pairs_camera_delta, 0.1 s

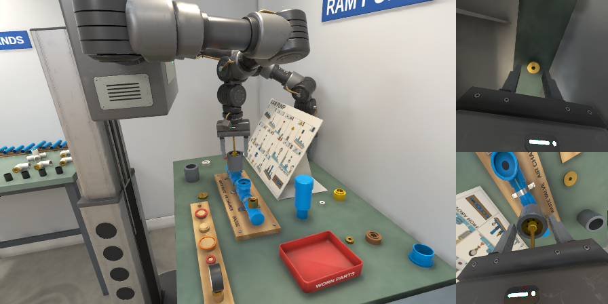R 25 7 895, 6 92 38, -100 5 5, 67. L 334 2 1124, 6 92 38, 98 -13 17, 44. Base. Camera 491, -6 -92 -38

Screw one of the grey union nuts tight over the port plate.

R: position x=-1 y=+0 z=+1 rotation rx=-1.7 ry=-26.3 rz=-10.8 grip=+3 | L: position x=+0 y=+0 z=+0 | base forward=+0 left=+0 turn_left=+0.0
